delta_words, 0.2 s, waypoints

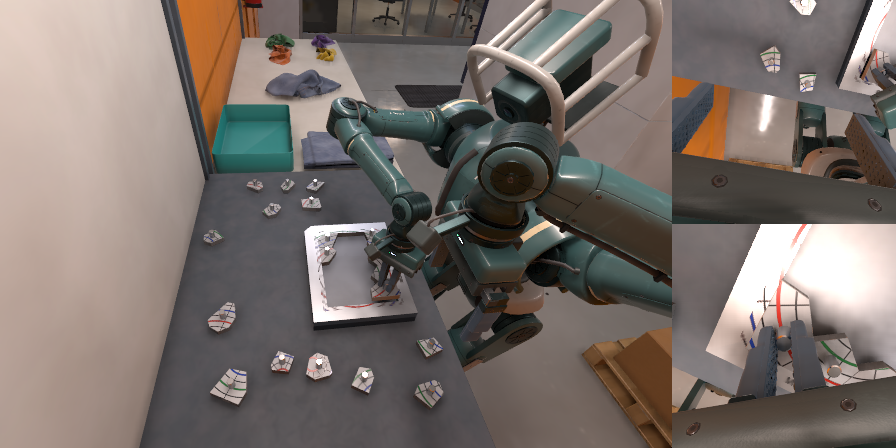R 155 616 476, -9 99 -12, -77 1 64, 13. L 183 369 273, 0 100 0, -13 0 99, 110. Base. Camera 693, 4 68 74, 100 -6 0

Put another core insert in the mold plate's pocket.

R right 0 tipaway 0 close 13 L right 0
